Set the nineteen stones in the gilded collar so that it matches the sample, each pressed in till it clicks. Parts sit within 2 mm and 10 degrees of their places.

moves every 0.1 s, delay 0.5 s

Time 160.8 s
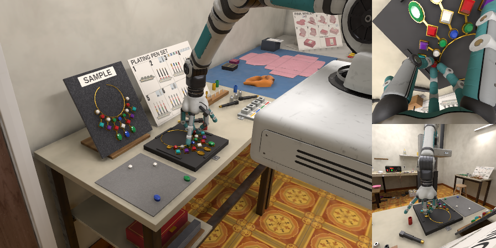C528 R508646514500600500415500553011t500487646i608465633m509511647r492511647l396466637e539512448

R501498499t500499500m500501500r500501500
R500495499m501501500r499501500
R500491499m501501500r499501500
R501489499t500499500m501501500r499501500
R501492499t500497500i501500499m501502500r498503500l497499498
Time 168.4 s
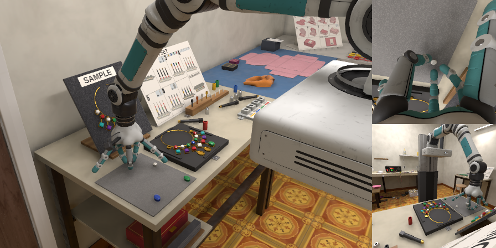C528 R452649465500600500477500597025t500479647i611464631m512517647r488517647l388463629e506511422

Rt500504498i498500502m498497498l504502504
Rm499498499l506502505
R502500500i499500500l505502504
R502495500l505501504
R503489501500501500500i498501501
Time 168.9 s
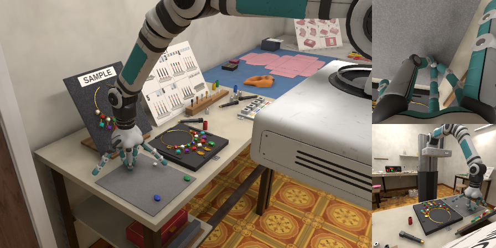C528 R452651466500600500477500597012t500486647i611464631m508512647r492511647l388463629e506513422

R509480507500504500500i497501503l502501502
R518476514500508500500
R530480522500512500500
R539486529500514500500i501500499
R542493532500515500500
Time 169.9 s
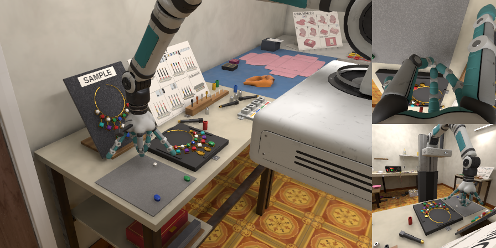C528 R464641475500600500494500600011t500487647i605466636m508511646r492511646l396466637e513502428

R506503504
R502500501501501499500
hold
R501499499500500500500
hold
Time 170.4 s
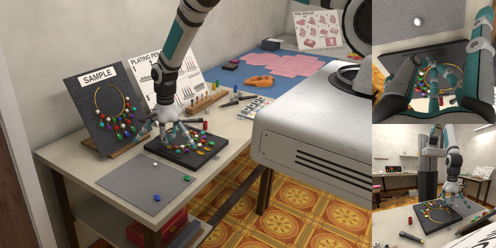C528 R483642489499600500522500598011t500487647i604466637m508511646r492511646l396467637e523501437

hold
R500499500
hold
R500502499
R501507499
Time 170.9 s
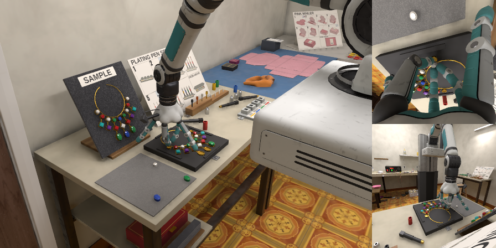C528 R484643490500600500526500597011t500487647i604466637m508511646r492511646l396467637e523502437

R501509500
R501506500
R500502500
R500501500m498499500r502497499l500500499
hold
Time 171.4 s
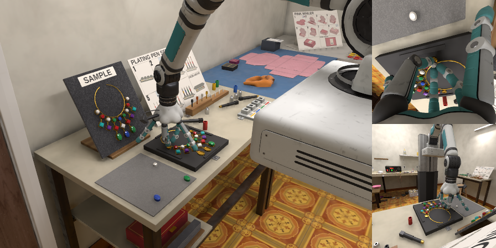C528 R484644490500600500526500597011t500487647i604466637m508511646r492511646l396467637e523502437

R501500499
hold
hold
R502500499500502500500t500502499i502499498m499499499r501499499
R502499499500503500500t500499500i501500500m500499500r500500499
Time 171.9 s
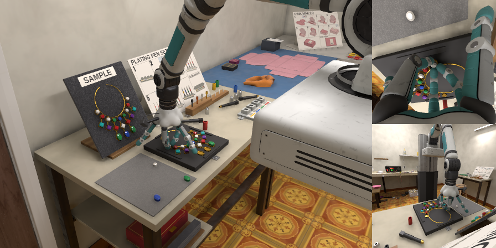C528 R484646491500600500526500597011t500487647i604466637m508511647r492511646l397467637e523505438

R501498499m500501500r500501500
R501496499t500499500i501500499m501501500r499501500
R501491499t500499500m501502500
R500488500r499501500
R500491500t500497500i502499499m502503500r498502500l499500499
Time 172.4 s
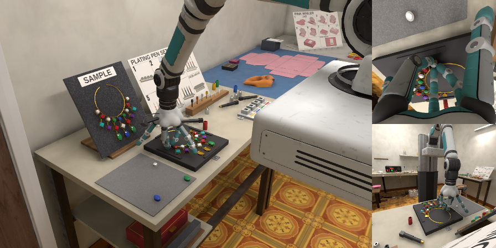C528 R484646490500600500528500596011t500487647i603466638m508511647r492511647l396467636e523505438

Ri505498496m502502500l495498497
Ri507498494l495498496
Ri506498495l494498496
Ri504499496l496499496
Ri503499497
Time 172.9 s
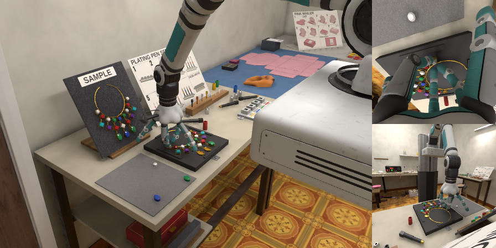C528 R484643490500600500528500596015t500485647i604466637m509513647r491512646l396467636e523502437

Rt500504500m498497500r502497500l498499498
R501498500t500506500m497496500r503496500
R502498501m497495500r503496500
R502499501t500506500m496495500r503496500
R501500501t500506500m496495500r503496500
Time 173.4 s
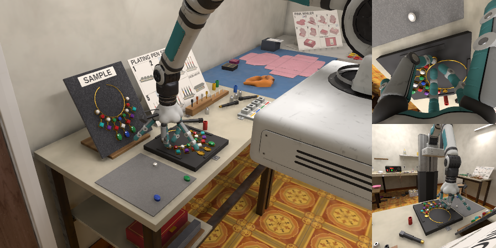C528 R484643490500600500528500596019t500482647i611464631m510514647r490514647l389464631e523502437

R501500501t500506500m496495500r504496500
Rt500505499m495494501r505495501
Rt500502499r505495501
R501501500t500504498i498501502m495494497r504496497l503501503
R501505500t500504498i495501504m494495496l505502504
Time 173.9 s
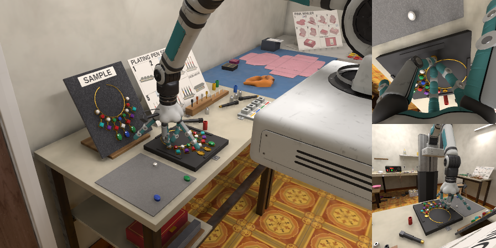C528 R484643491500600500528500596007t500489647i612464629m507509648r492510647l387463629e523502438

R501508500i494502505r504498495l506502505
R501509499i495502505m495496497l506502505
R501510499i496501503
R502510500i497501503
R502505501i499500501l502501501
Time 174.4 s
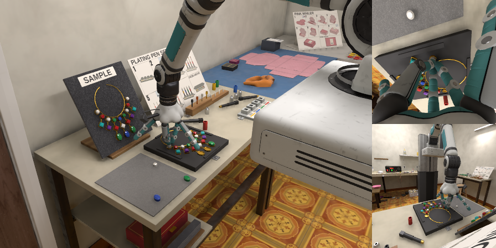C528 R484643491500600500528500596000t500494647i612464630m506505650r493505649l388464630e524502438

R502497500i499500501
R505492497i502499498l501500501
R509488493
R510489492
Ri499501501
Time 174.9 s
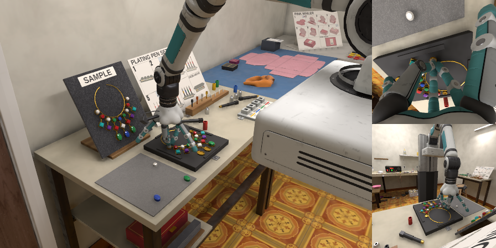C528 R484644491500600500528500596000t500497645i605466636m506507650r493507648l395466636e523504438

Ri498501502
hold
R501499499i499500500
Ri502499498
Ri502499498
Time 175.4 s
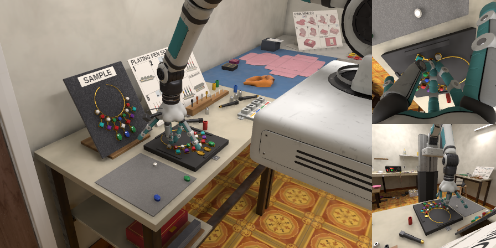C528 R487641489500600500528500596000t500495646i607465634m506506650r493507648l396466637e524498437

Ri498501501
Ri497501502
R500499499
hold
hold
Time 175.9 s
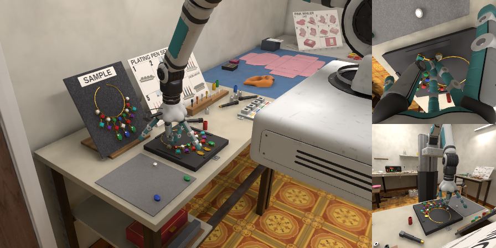C528 R487641489500600500528500596000t500495646i606465635m506506650r493507648l396466637e524498437

hold
R500499495500504500500t500501499i501500500m496497497r503498498l499500499
R499499489500507500500t500493500i504499497m501503498r499503499l496499496
R498499480500510500500t500485501i507498494m506510499r493512501l492498493
R496499470500512500500t500484501i507497493m507512499r493513501l491497493
R494499460500513500500t500487501i506498495m508512500r495509500l495498496
R494499454500514500500t500494500m504506499l497499498
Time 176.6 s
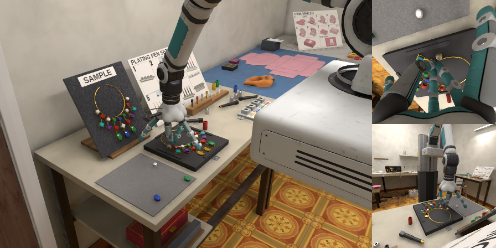C528 R487641488500600500529500596000t500495646i604466636m506506650r493507648l396466637e524498437

R494500451500514500500r499501499
R494500450500513501500
R493499449500513501500m500501499
R494499449499513500500
R494502450499513500500
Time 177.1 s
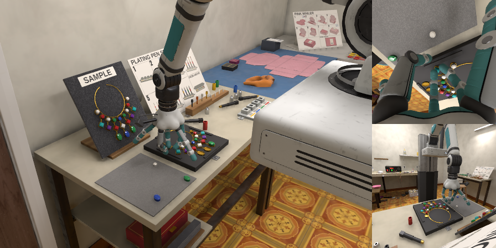C528 R484641473500600500549500587028t500478647i613463629m513517648r487518648l388464630e521492433

R494505452499513500500
R495509459500513500500
R496513467500513500500
R498514479499511500500
R499512490499508501500
